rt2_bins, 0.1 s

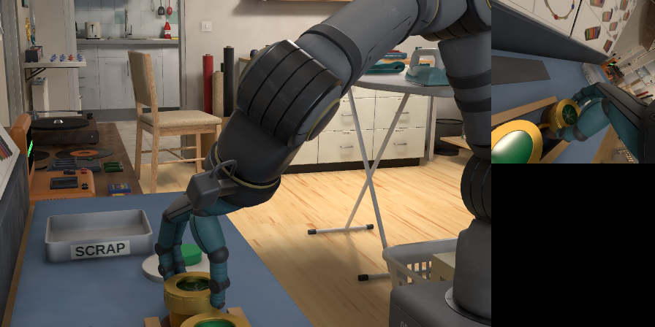R 489 78 64, 0 0 -100, 45 -89 -1, 50, tips 11 8 104, 18 71 105, 3 70 105. Camera 585 606 306, -26 -94 -23, -96 26 1

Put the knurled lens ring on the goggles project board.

0 128 128 128 128 129 165 144 128 126 128 128 129 128 128 128 128
